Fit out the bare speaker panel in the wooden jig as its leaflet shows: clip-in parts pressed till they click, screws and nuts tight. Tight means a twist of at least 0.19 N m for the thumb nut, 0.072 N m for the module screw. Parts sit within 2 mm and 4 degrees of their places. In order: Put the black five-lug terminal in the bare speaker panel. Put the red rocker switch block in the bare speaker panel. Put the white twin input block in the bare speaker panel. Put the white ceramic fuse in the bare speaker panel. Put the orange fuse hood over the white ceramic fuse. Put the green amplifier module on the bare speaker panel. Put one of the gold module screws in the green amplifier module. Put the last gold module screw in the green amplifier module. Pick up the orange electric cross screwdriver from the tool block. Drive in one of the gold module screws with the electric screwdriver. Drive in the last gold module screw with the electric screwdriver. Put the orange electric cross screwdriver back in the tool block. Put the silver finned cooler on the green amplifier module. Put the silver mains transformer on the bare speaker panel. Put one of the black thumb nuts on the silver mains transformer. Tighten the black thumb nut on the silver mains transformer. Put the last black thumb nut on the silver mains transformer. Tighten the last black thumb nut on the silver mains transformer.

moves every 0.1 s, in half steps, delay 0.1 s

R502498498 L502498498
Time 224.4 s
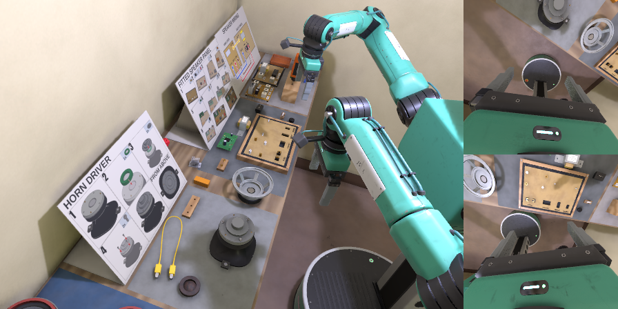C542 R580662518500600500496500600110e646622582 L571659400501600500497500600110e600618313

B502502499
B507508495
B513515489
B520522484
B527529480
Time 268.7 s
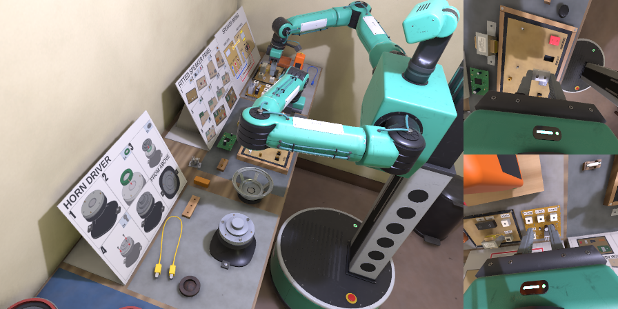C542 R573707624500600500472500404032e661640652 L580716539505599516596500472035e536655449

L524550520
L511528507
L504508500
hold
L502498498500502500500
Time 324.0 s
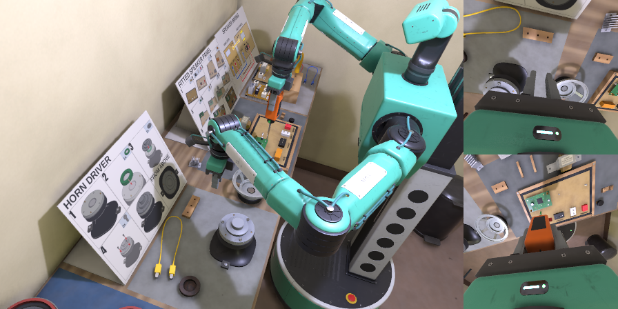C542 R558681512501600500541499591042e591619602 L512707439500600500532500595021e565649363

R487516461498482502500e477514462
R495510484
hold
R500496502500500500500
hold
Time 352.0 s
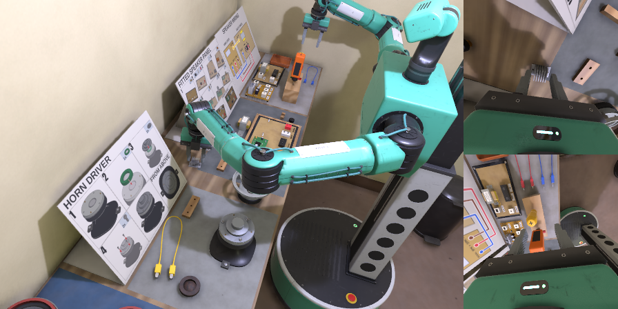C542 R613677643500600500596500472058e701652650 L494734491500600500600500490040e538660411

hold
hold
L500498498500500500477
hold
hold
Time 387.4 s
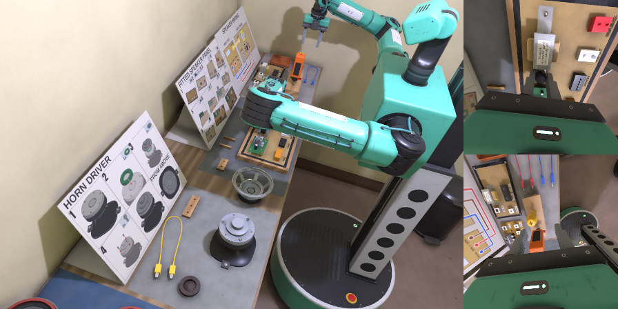C542 R613676643500600500596500472058e701653650 L560729537500600500586500449023e537641453

L504500500500614500500
L504500500500614500500
L504500500498612500500e501504506
L504500500498610500500
L504500500500612500500
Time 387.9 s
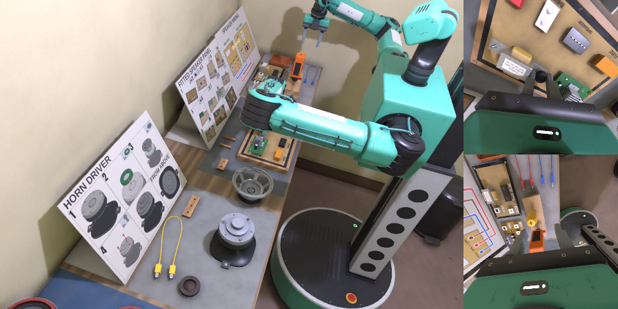C542 R613677643500600500596500472058e701653650 L560729537500600500497500400023e537643453

L504500498500614500500e500504504
L504500498498612500500
L504500498498612500500
L504500498498606500500e500506504
L504500498500572500500
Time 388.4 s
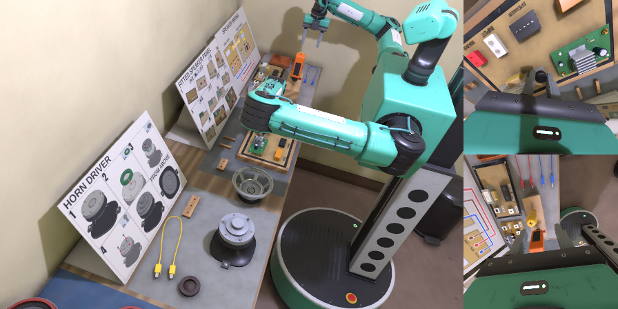C542 R613677643500600500596500472058e701653650 L560729537500600500407500463023e537644453

L504500498500532500510
L504500498500512500507
hold
hold
L500492496500496500500
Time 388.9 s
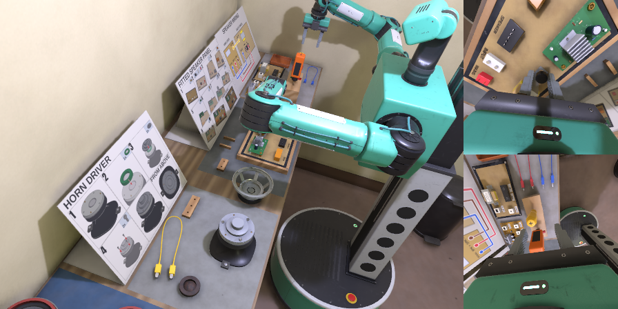C542 R613677643500600500596500472058e701653650 L561730537500600500403500478030e537644453

L500466496500480500500
L502444498500458500500
L502458498500426500500e504470500
L502484498500398500500e505478508
L500498498500388500500e503490506
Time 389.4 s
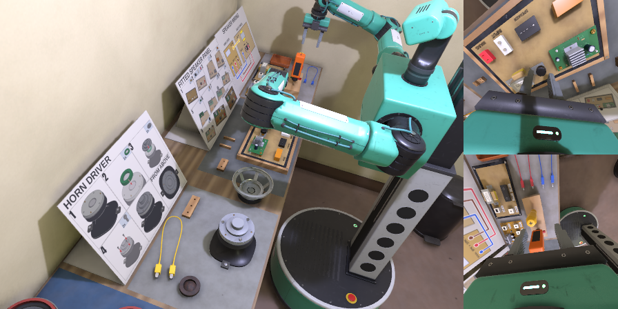C542 R613677643500600500596500472058e701653650 L560721537500600500421500439030e537639451

L500500498502384500500
L502498498502384500500e503492506
L502498498500384500500
L502498498500384500500
L502500498500386500500e502488504
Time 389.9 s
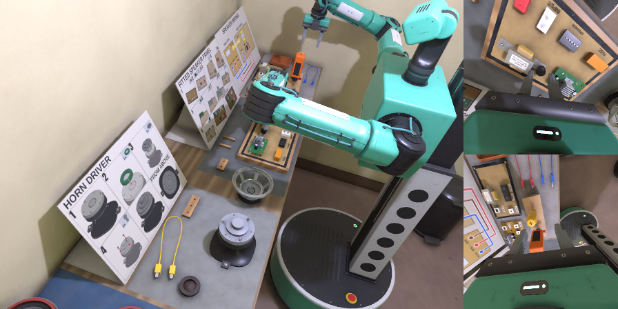C542 R613677643500600500596500472058e701653650 L560721537500600500528500404030e538636452

L500498498500384500500
L500498498500384500500e505486510
L502498498502384500500
L502498498502384502500e505486508
L502498498500384500500
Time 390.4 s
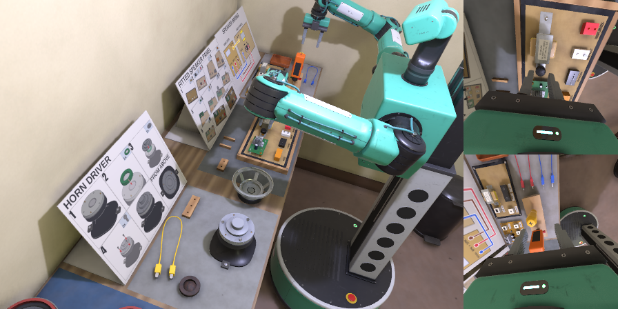C542 R613677643500600500596500472058e701653650 L560721537500600500598500482030e539632453

L502498498500386500500e505486508
L500498498502384500500e507480509
L502498498502384500500
L502498498502386500500e507482509
L502498498500386500500
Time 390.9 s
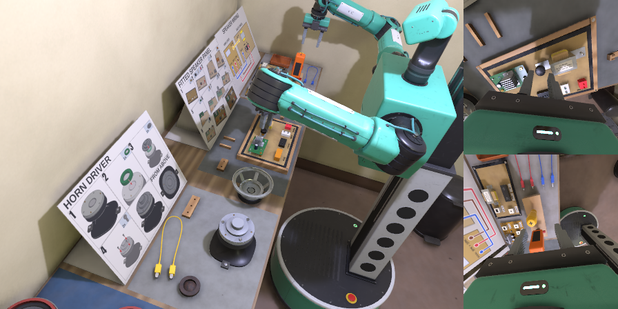C542 R613677643500600500596500472058e701653650 L560722537500600500569500572030e540628455

L502498498500384500500e509480511
L500498498502384500500
L502498498502384500500e511476511
L502504496502390500500
L502524498502420500500
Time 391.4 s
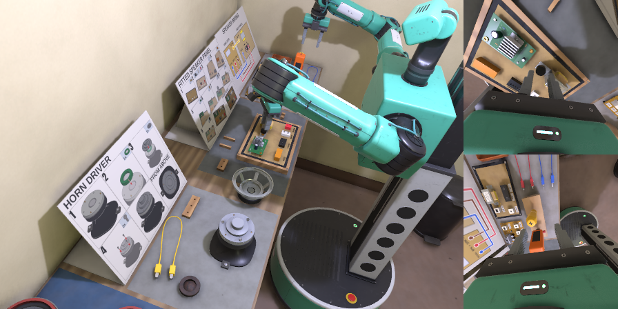C542 R613677643500600500596500472058e700653650 L560722537500600500468500595030e543621458

L500546498500454500500
L500538498500474500500
L502518498500484500500e501504512
hold
hold
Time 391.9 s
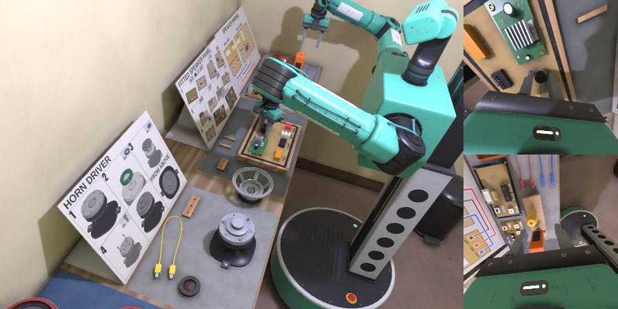C542 R613677643500600500596500472058e700653650 L560729537500600500437500577030e543623461

hold
L500500498
hold
hold
L502498498500500500483
hold
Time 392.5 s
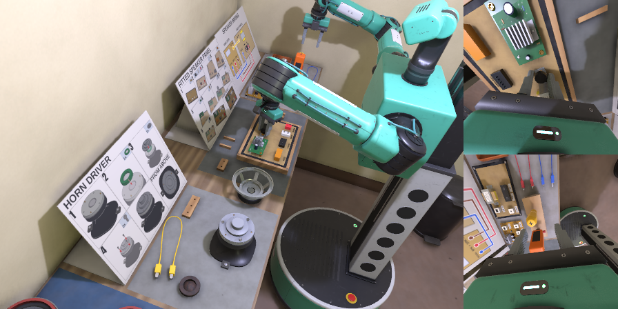C542 R613677643500600500596500472058e701653650 L560730537500600500437500578030e543623462

hold
hold
L502498498500524500500
L502498498500570500500
L502498498500602500500e491522491
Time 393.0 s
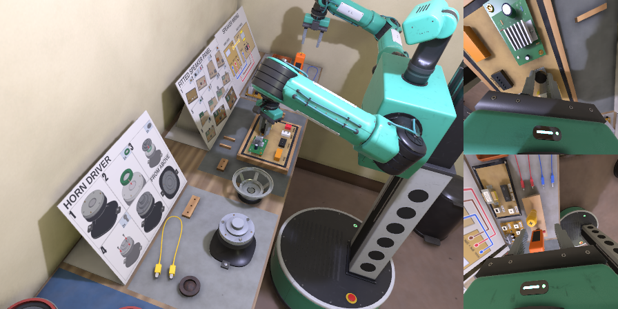C542 R613677643500600500596500472058e701653650 L560730537500600500449500586023e542625460

L502498498500610500500
L502498498500612500500e491522493
L502498498500612500500
L502498500500612500500e493520495
L502498500498612500500
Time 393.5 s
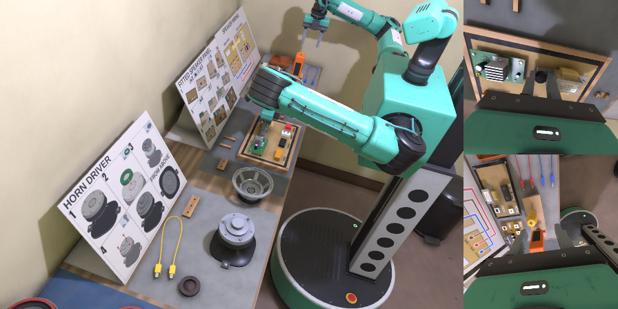C542 R613677643500600500596500472058e701653650 L560730537500600500549500587023e540630458

L502498500498614500500e496518498
L502498500500614500500
L502498500500612500500e496516498
L502498500500612500500
L502498500500612500500e498514502
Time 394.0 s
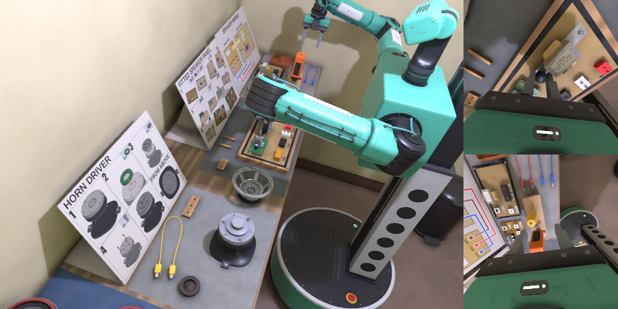C542 R613677643500600500596500472058e701653650 L560730537500600500600500510023e539633456

L502498500500612502500
L504498500500612502500
L504498500500612500500e498512502
L504498500500612500500
L504498500498614500500e498510500
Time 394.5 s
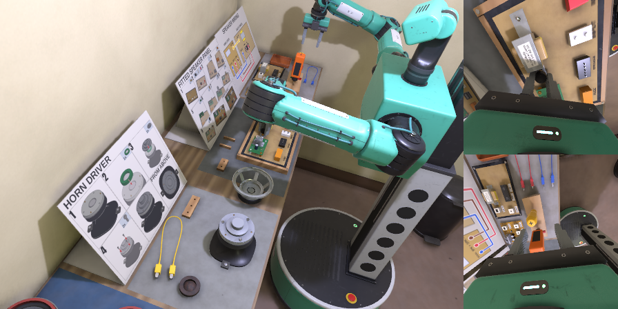C542 R613677643500600500596500472058e701653650 L560730537500600500547500412023e538637455

L504498500498612500500
L504498500500612500500e500506504
L504498498500612500500
L504498498498614500500
L504498498498612500500e498512500
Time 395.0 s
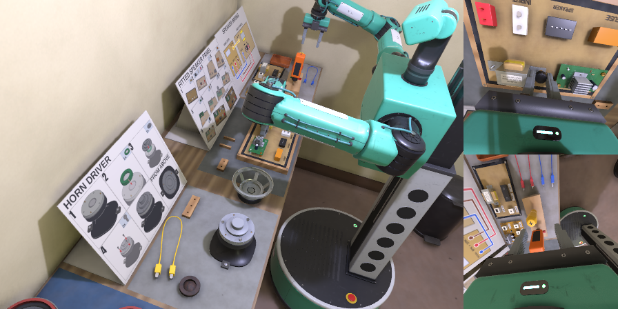C542 R613677643500600500596500472058e701653650 L560730537500600500456500410023e537639454

L502498498498610500500
L502498498498590500500e500504504
L502498498500552500500
L502498498500520500510
L502498498500506500507
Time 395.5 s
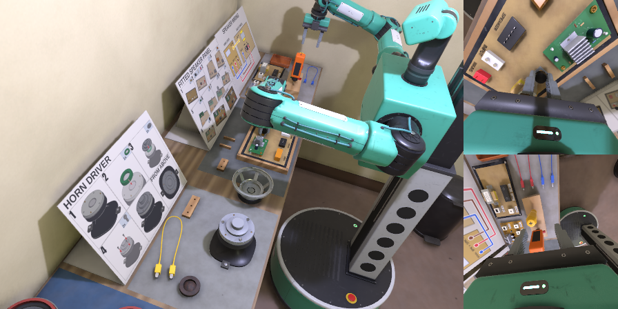C542 R613677643500600500596500472058e701653650 L560730537500600500403500475023e537641454

hold
hold
L502482498500488500500
L502452498500470500500
L502448496500446500500e503468494
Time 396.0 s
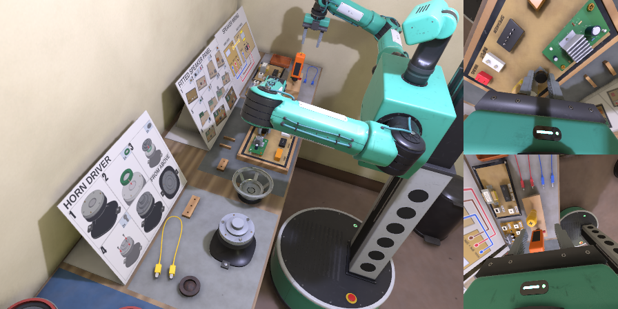C542 R613677643500600500596500472058e701653650 L560728537500600500403500474030e537640453

L502474496500418500500e504474500
L500492498500400500500e505484508
L500498500500394500500e503492506
L500498498502394502500
L502498498502396502500e505486508
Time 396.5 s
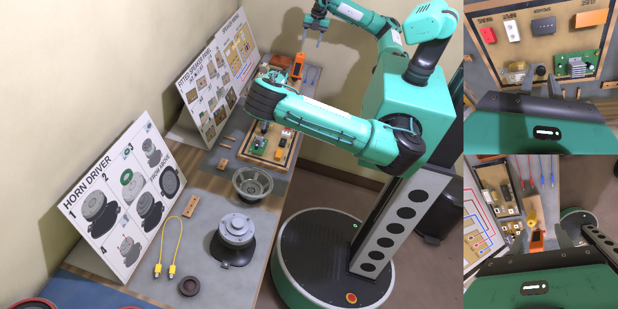C542 R613677643500600500596500472058e701653650 L560722537501600500449500414030e538634453

L502498498500396500500
L502498498500396500500e505488510
L500500498502394500500
L502498498502394500500e505484506
L502498496500394500500
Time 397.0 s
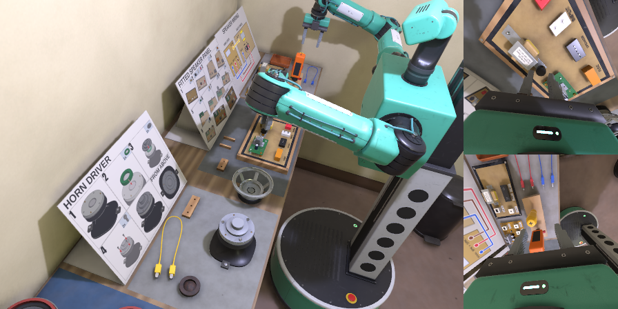C542 R613677643500600500596500472058e700653650 L560722537500600500544500410030e539630454

L502498498500394500500e507482511
L500514498502392500500
L500538498502386500500e504504520
L502546498500408500500e502510522
L502526498500448500500e501508514
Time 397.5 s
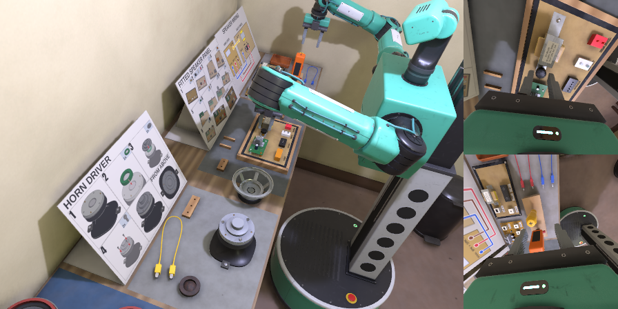C542 R613677643500600500596500472058e701653650 L560726537500600500600500492030e541627457

L502510498502480500500
hold
L502498498500500500500
hold
hold
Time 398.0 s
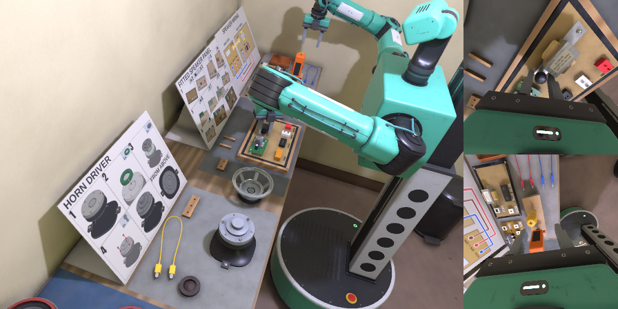C542 R613677643500600500596500472058e701653650 L560730537500600500599500516030e541628459

hold
L502498496500500500483
hold
L502498498
hold
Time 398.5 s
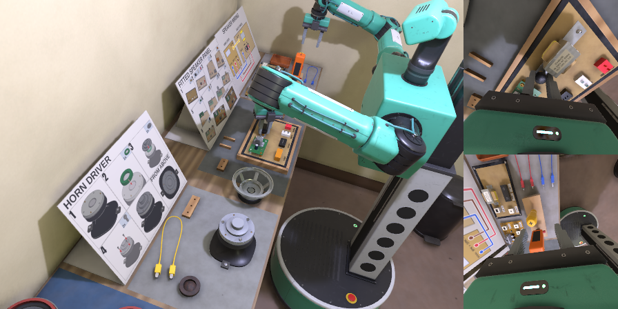C542 R613677643500600500596500472058e701653650 L560730537500600500599500516023e541628459

L502498498500508500500
L502498498500548500500
L502498498500590500500e496516498
L502498498500610500500
L502498498500614500500e496516498
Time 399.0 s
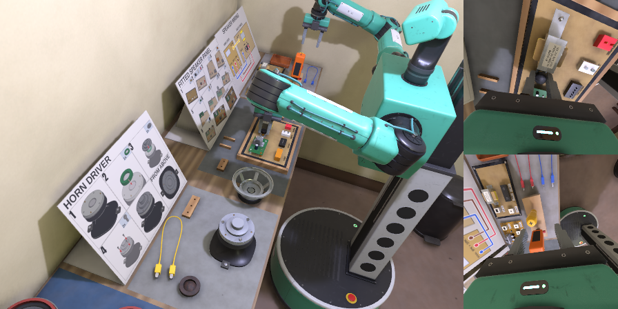C542 R613677643500600500596500472058e701653650 L560730537500600500592500460023e540631457

L502498498498612500500
L502498498498612500500
L500498498500612500500e496516496
L500498498500614500500
L500498498498614500500e498512500
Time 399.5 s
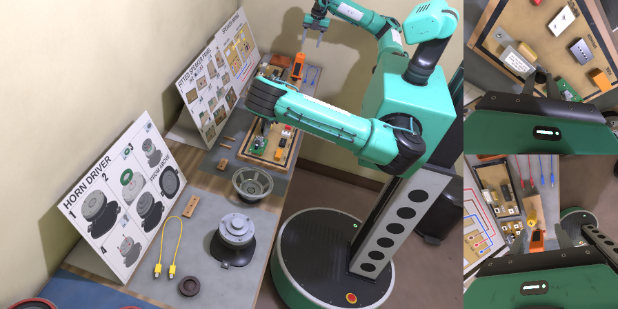C542 R613677643500600500596500472058e701653650 L560730537500600500509500400023e538635456

L500498498498614500500
L500498498498614500500e498512500
L502498498500612500500
L502500500500614500500e498510500
L502500500500608502500
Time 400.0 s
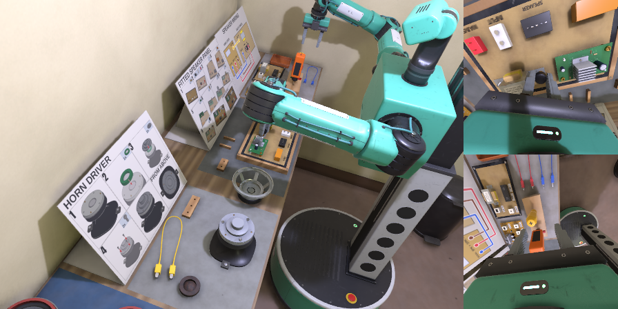C542 R613677643500600500596500472058e701653650 L560730537501600500423500436023e538638455

L502500500500572502500
L502500500500534500510
L502500500500510500507
L502494498500498502500
L502466496500480502500
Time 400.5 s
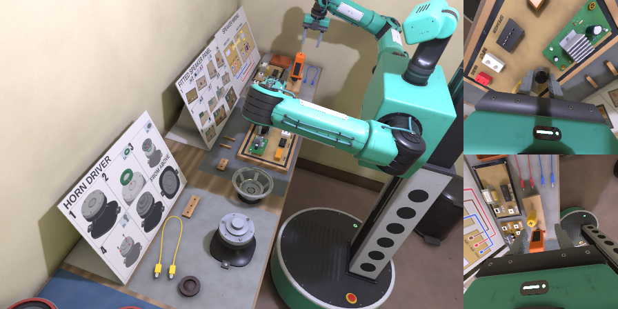C542 R613677643500600500596500472058e701653650 L560730537500600500403500477030e537639454

L502444496500460500500e506462495
L500458498500432500500e506466499
L502484498500408500500e504482504
L502498498500396500500e505488508
L500500498502394500500
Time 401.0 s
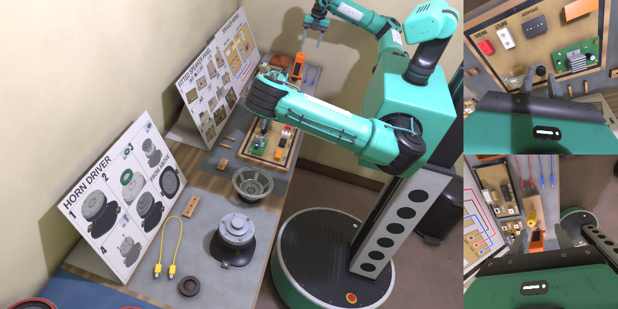C542 R613677643500600500596500472058e701653650 L560722537500600500432500426030e539632454

L500498498502394500500e505486508
L502496498500396500500
L502498500500396500500e507482511
L500500498502394500500
L502498498502394500500e507484507
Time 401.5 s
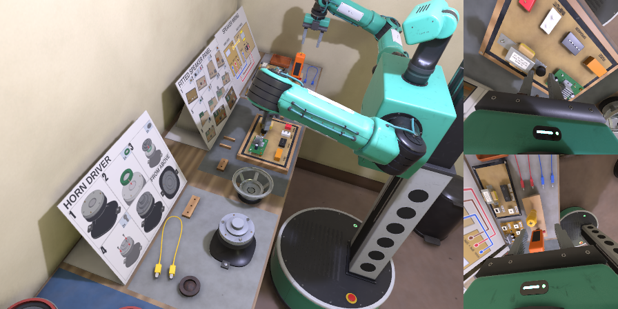C542 R613677643500600500596500472058e701653650 L560722537500600500536500407030e540627455

L502498496500396500500
L502498498500396500500e509480515
L502502500502394500500
L502526498500388500500e506496520
L500546498500392500500e504508526
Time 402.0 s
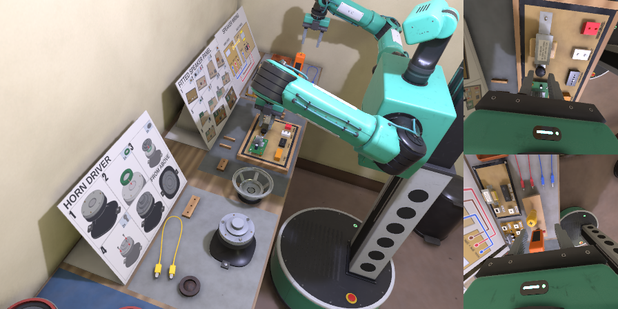C542 R613677643500600500596500472058e701653650 L560723537500600500596500471030e542623457

L500538498500428500500e504508522
L500518496502466500500
hold
L502498496500498500500
hold
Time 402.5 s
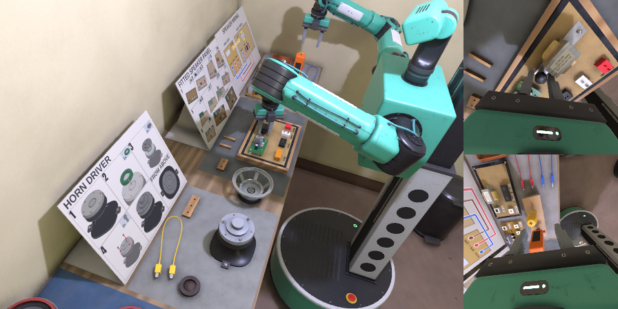C542 R613677643500600500596500472058e700653650 L560730537500600500599500516030e543623461

hold
L502500500500500500483
hold
L502498498
hold
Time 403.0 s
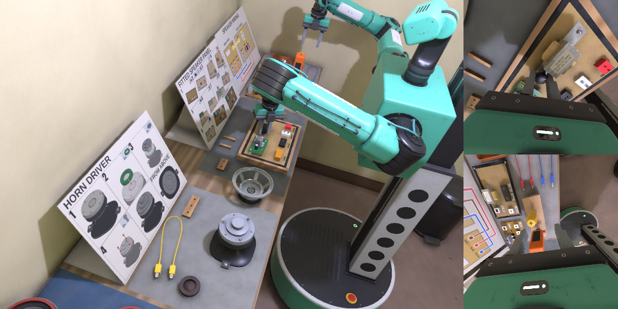C542 R613677643500600500596500472058e700653650 L560730537500600500599500517023e543624461

L502498498500508500500
L502498498500548500500
L502498498500592500500e491520493
L502498498500610500500
L502498498500612500500e491522493
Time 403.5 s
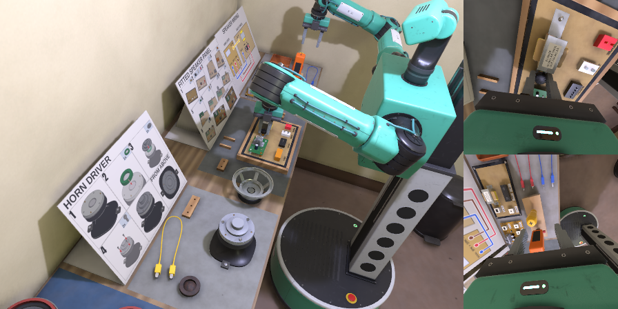C542 R613677643500600500596500472058e701653650 L560730537500600500596500471023e542626460

L502498498500614500500
L502498498500614500500e493518493
L502498498500614500500
L502498498498616502500e496518498
L502500500498618502500
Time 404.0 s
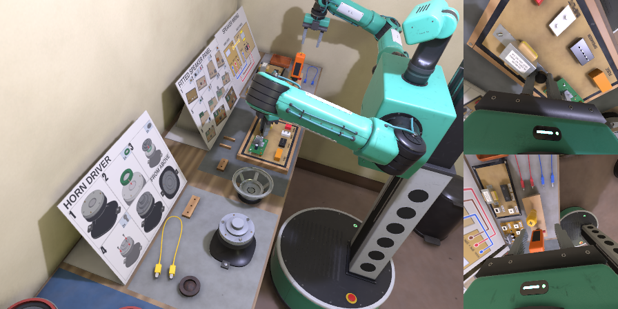C542 R613677642500600500596500472058e701653650 L560730537501600501521500402023e539631457

L502500500498616500500e496516498
L504500498500614500500
L504500498500614500500e498512500
L502500498500616500500
L502500500500610500500e498512500
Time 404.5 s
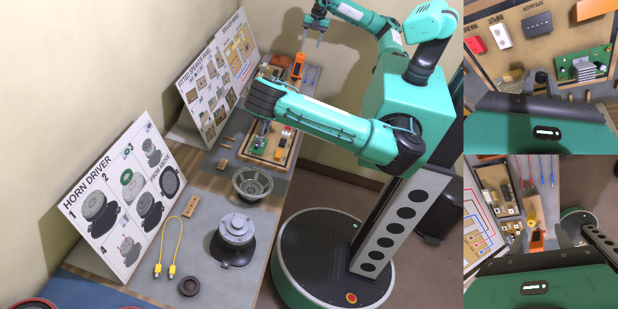C542 R613677643500600500596500472058e701653650 L560730537500600500423500436024e539635456

L502500500500574500500
L502500498500536502500
hold
L502500498500504500500
hold
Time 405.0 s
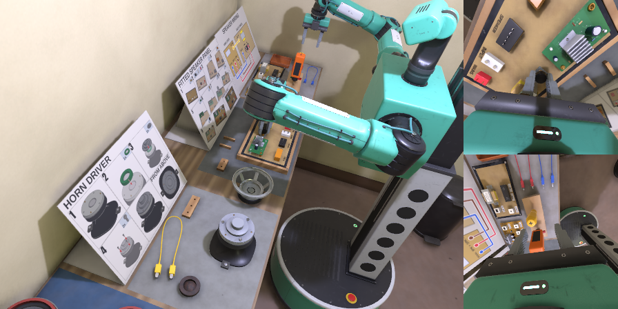C542 R613677643500600500596500472058e701653650 L560730537500600500403500476023e538636455

hold
L502500498500502500510
L502500498500502500507
hold
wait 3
L502464498
